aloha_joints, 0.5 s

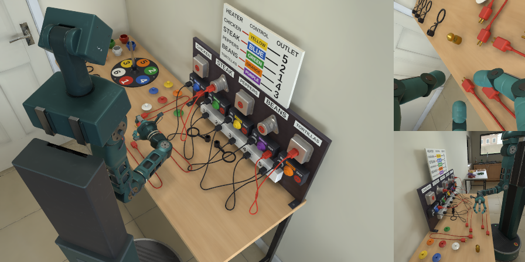R joints 11 -5 93 99 -67 84, 472 140 154, 48 69 -54, -30 -44 -84, 40, tips 0 -28 152, 25 14 152, -25 14 152. Torso joints 773. Base. Camera -464 -472 1308, 64 22 -73, 34 -94 1
[0.194, -0.090, 1.615, 1.735, -1.167, 1.461, 0.27, 0.000, -0.028, 0.152, 0.025, 0.014, 0.152, -0.025, 0.014, 0.152, 0.773, 0.000, 0.000, 0.000]

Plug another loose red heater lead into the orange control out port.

[0.193, -0.093, 1.632, 1.730, -1.163, 1.477, 0.27, 0.000, -0.029, 0.152, 0.024, 0.013, 0.152, -0.025, 0.015, 0.152, 0.721, 0.000, 0.000, 0.000]
